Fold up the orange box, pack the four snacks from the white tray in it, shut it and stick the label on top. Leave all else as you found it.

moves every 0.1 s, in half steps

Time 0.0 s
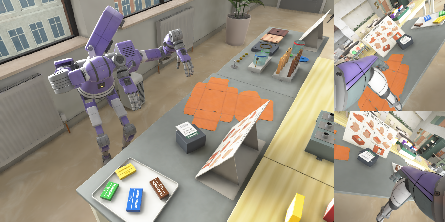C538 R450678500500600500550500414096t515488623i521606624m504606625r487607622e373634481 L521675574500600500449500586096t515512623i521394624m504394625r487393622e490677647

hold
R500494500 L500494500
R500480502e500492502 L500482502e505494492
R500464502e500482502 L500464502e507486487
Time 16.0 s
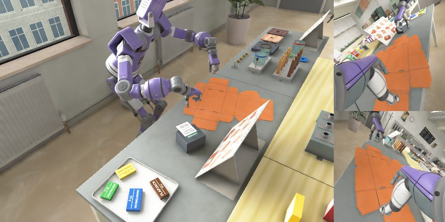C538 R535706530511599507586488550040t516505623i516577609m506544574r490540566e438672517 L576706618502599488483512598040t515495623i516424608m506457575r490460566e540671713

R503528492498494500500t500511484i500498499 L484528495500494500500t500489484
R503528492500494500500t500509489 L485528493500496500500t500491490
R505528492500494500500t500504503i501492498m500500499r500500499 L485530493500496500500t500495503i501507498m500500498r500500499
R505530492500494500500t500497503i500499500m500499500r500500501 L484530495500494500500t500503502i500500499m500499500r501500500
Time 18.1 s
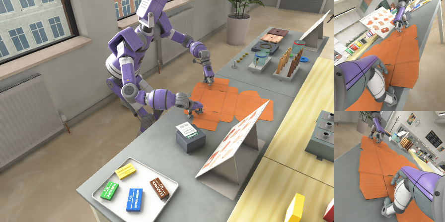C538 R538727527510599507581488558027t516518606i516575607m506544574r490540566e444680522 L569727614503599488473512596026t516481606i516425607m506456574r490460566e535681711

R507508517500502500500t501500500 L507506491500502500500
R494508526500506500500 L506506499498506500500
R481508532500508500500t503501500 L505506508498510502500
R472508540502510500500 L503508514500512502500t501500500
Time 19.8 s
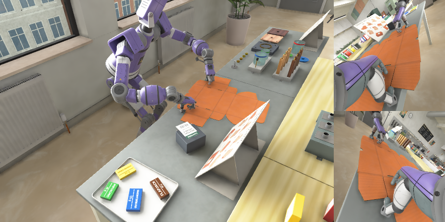C538 R528727539511599505588488545026t519519606i516575607m506544574r490540566e429678520 L571727620502599488489512599025t516481606i516425607m506456574r490460566e536677715

R479492488 L494490524
R483470488t501500500 L496470522
R489450493500500500500t495499500 L497450512t498500500
R504440502500498500500t494499500 L490438501498498502500t496500500
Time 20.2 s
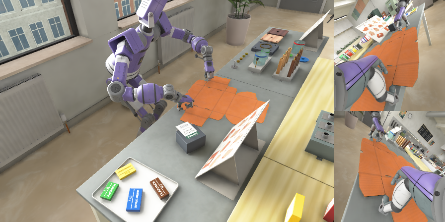C538 R524723537511599506588488545025t523520606i516575607m506544574r490540566e425674518 L570723624502599488488512599026t520481606i516425607m506456574r490460566e535673719

R519440510500494502500t494499500 L481436490496498500500
R542460524498490504500 L462452475490498499500
R563480536498486504500 L443468459486498499500
R575496543498482504500 L432482452482498498500
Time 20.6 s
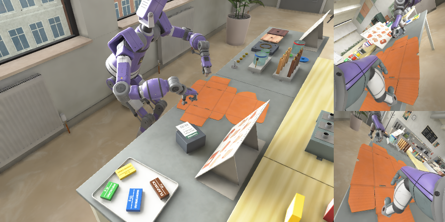C538 R532712542509599505585490551026t516519606i516575607m506544574r490540566e436675519 L562711618503598481487519597026t516481606i516425607m506456574r490460566e535671721

R581500543496480504500 L428488450482498498500
R582502545496480504500 L426490449482498498500
R584504548496480504500 L426492447480498496500
R582504547496480504500 L432500454480498496500
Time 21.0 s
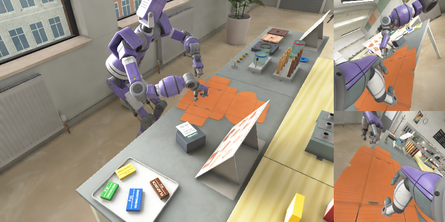C538 R548713550505600504578494562026t516519606i516575607m506544574r490540566e459679525 L548708608505595470486530594026t516481606i516425607m506456574r490460566e532678718

R580504545496482502500 L441514463480498498500
R577506543496482502500 L462540477482498498500
R573512540498480504500 L479562488484498499500
R556530531498482504500 L492570497490498497500
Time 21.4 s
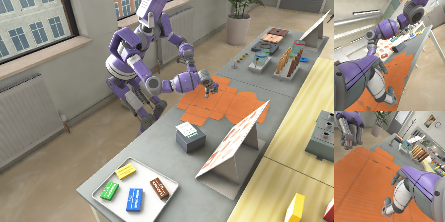C538 R567715561501600502566498575026t516519606i516575607m506544574r490540566e480676535 L537716600507589456485545588026t516481606i516425607m506456574r490460566e523689717

R534548519496484502500 L498566500494498497500
R515552507496488500500 L500554500
R504548502498492500500 L500542500
R500538500 L500524500
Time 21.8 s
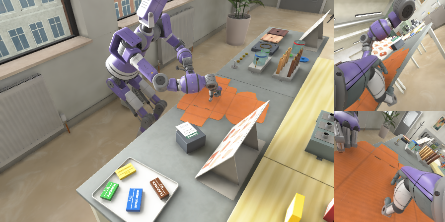C538 R571725564500600500559500581026t516519606i516575607m506544574r490540566e487677543 L537728600508588454484547587026t516481606i516425607m506456574r490460566e519692717

R500530500 L500512500
R500518498
R498516498
hold
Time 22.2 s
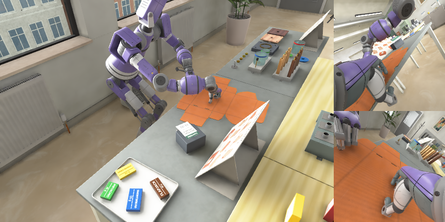C538 R571727564501600500559500581025t516519606i517575607m506544574r490540566e487677544 L537729600509588454484547587026t516481606i516425607m506456574r490460566e518693717

L502502498
Rt500499501i499501502
hold
hold
R498518498
hold
Rt500499501i499502503 L502500498
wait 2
R498518498t500499501
Ri499503503
L504502498
